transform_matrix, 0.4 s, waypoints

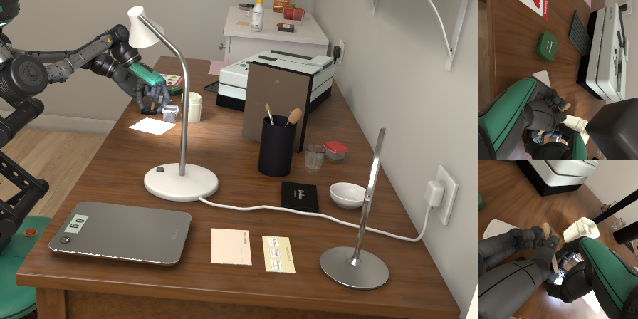R 486 94 15, 0 -4 -100, 100 -7 1, 37, tips 14 18 124, 23 70 125, 6 70 125, -10 42 56, -22 42 51. L 494 153 67, 89 -46 -3, -33 -68 65, 0, tips 16 -41 124, 24 -52 125, 7 -53 125, -11 -43 56, -22 -42 51. Base. Camera 737 -1382 529, 1 91 -41, 100 3 9
right matrix: 0.069 0.998 0.004 0.486 0.997 -0.069 -0.038 0.094 -0.038 0.006 -0.999 0.015; gripper: 0.037; thumb: 0.014 0.018 0.124; index: 0.023 0.070 0.125; middle: 0.006 0.070 0.125; ring: -0.010 0.042 0.056; little: -0.022 0.042 0.051
left matrix: 0.321 -0.326 0.889 0.494 0.570 -0.683 -0.456 0.153 0.756 0.653 -0.034 0.067; gripper: 0.000; thumb: 0.016 -0.041 0.124; index: 0.024 -0.052 0.125; middle: 0.007 -0.053 0.125; ring: -0.011 -0.043 0.056; little: -0.022 -0.042 0.051
base: 0.000 0.000 0.000

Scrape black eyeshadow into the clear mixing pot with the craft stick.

right matrix: 0.070 0.998 0.003 0.487 0.997 -0.070 -0.043 0.093 -0.043 0.006 -0.999 0.011; gripper: 0.022; thumb: 0.017 0.041 0.120; index: 0.022 0.059 0.123; middle: 0.006 0.061 0.122; ring: -0.011 0.042 0.056; little: -0.021 0.042 0.051
left matrix: 0.322 -0.326 0.889 0.498 0.568 -0.685 -0.457 0.162 0.757 0.652 -0.035 0.065; gripper: 0.001; thumb: 0.016 -0.063 0.115; index: 0.020 -0.038 0.119; middle: 0.006 -0.048 0.122; ring: -0.010 -0.043 0.056; little: -0.021 -0.041 0.052
